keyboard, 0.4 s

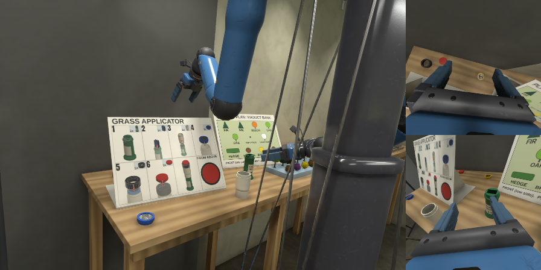R 279 242 961, -90 31 30, 31 0 95, 74. L -89 38 1109, -41 81 43, 73 0 68, 94. Base. Camera 372, 1 18 98, 100 -7 0

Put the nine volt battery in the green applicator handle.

R> d16 f25 w44 e2
